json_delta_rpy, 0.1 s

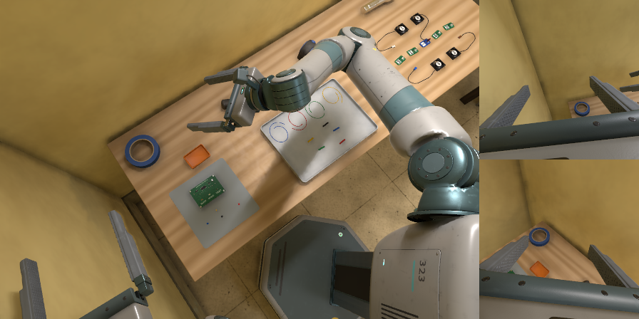R 580 -388 296, 77 -9 -63, -12 -99 -1, 128. L 688 -16 508, 61 -72 -32, -77 -64 -1, 128. Camera 449 -44 997, 2 -29 -96, -99 -16 3

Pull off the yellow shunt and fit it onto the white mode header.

{"right": {"position": {"x": 0.9, "y": 26.1, "z": -20.8}, "rotation": {"roll": -0.1, "pitch": 1.1, "yaw": -0.5}}}
